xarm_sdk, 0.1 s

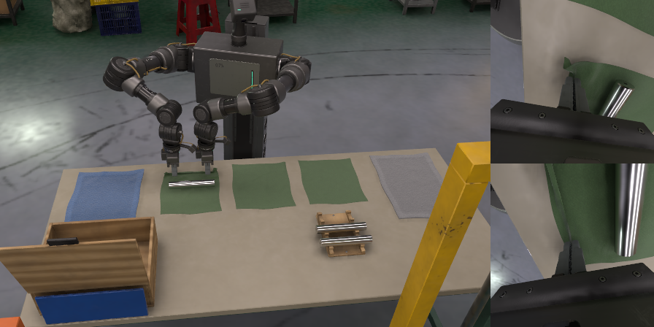R 472 -170 13, 0 0 -100, 95 32 0, 2. L 431 -41 13, 0 0 -100, 95 32 0, 2. Base. Camera 1856 409 1259, -76 -16 -63, -21 98 1
right.set_servo_cartesian([472.0, -170.0, 13.2, -179.8, 0.1, 108.7])
right.set_gripper_position(14)
left.set_servo_cartesian([431.0, -41.4, 13.2, 179.9, 0.0, 108.4])
left.set_gripper_position(14)
base.move(0.0, 0.0, 0.0)

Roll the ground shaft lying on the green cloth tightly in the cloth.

right.set_servo_cartesian([474.0, -170.8, 12.0, -179.8, 0.1, 108.6])
right.set_gripper_position(31)
left.set_servo_cartesian([432.7, -40.0, 12.0, 179.8, -0.2, 108.5])
left.set_gripper_position(0)
base.move(-0.1, 0.0, 0.0)
